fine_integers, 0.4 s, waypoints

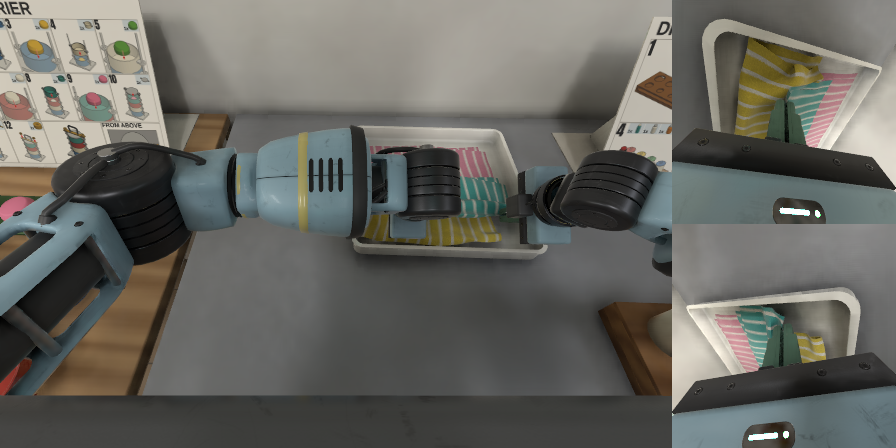R 527 -309 35, 49 -1 -87, -87 2 -49, 2. L 535 -106 43, 52 -2 -86, 86 -3 52, 2. Base. Head 0 55. Camera 191 0 485, 57 0 -82, 0 -100 0
52664,-30881,3472,-19094,19644,-5145,225,53493,-10646,4327,19502,18743,5243,219,0,0,0,1,9596

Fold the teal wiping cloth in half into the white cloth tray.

52383,-30882,3139,-19098,19636,-5142,309,53291,-10647,4227,19484,18743,5263,307,0,-12,0,7,9595
